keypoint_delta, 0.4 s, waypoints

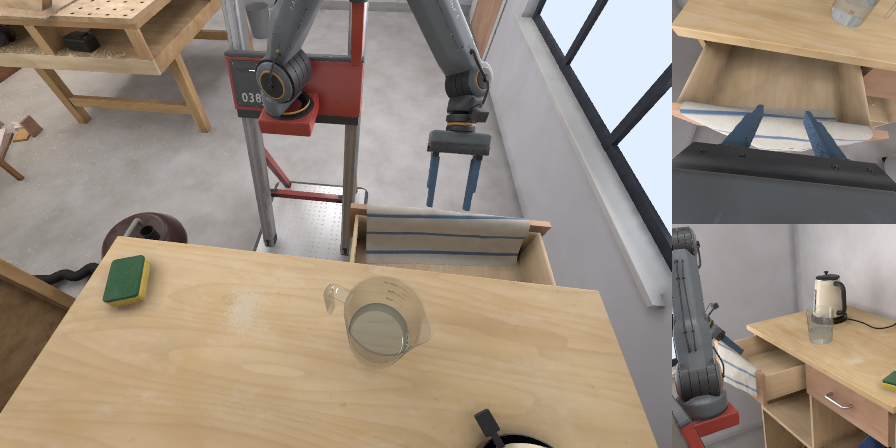R 259 576 469, -9 75 -66, -99 0 14, 75. Camera 1480, -2 81 58, 100 2 0

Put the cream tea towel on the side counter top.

R500521498501501500501502499
